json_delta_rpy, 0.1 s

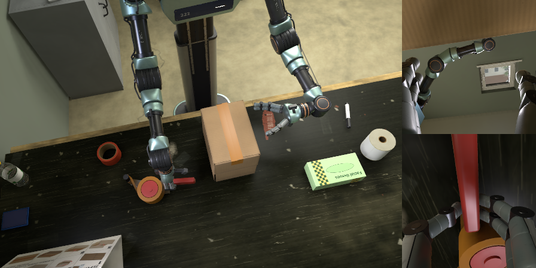R 592 -286 48, 2 2 -100, 97 -24 1, 16, tips 0 -15 145, 12 17 147, -12 17 147. L 506 131 231, -5 -100 0, 98 -5 20, 126, tips 0 75 145, 12 -74 147, -12 -74 147. Base. Camera 1082 -213 1318, -47 7 -88, 25 97 -5

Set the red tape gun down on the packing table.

{"right": {"position": {"x": 0.5, "y": -0.4, "z": -1.3}, "rotation": {"roll": -0.4, "pitch": 0.5, "yaw": 0.2}, "grip": 0.01}, "left": {"position": {"x": 0.1, "y": 0.3, "z": -0.1}}}
